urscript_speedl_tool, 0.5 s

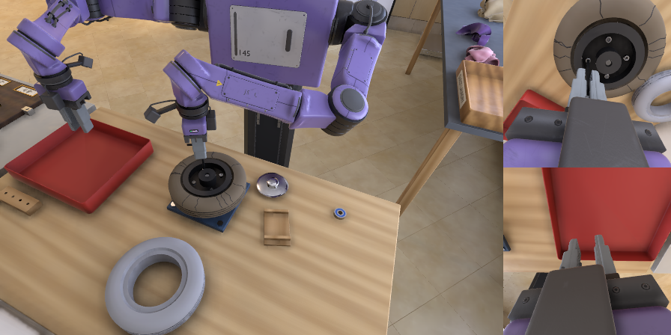R -429 466 573, 0 100 0, -98 0 21, 25. L -120 493 509, 0 100 0, 11 0 -99, 8. Base. Camera 637, 1 73 68, 100 -2 0

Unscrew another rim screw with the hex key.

speedl(in_tool([0.000, 0.000, 0.000, 0.00, 0.00, 0.00]), a=5) # right
rq_move(188) # right
speedl(in_tool([0.001, 0.007, -0.001, 0.00, 0.00, -1.74]), a=5) # left
rq_move(255) # left
set_base([0.000, 0.000, 0.000])
